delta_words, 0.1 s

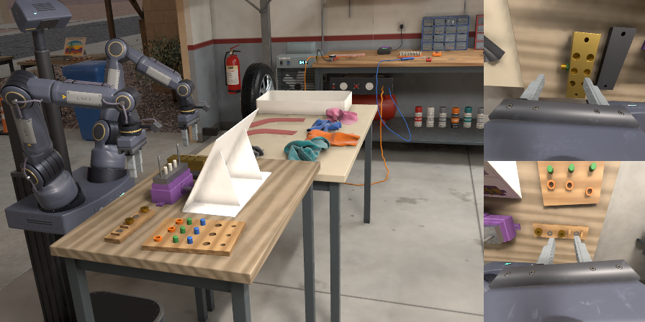R -359 520 1463, -1 100 0, -20 0 -98, 35. L -258 612 2071, 0 100 0, -37 0 -93, 74. Base. Camera 723, -2 33 94, 100 6 0

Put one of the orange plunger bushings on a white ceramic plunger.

R right 40 down 48 away 2 ccw 2 tipright 1 L up 1 B500500500
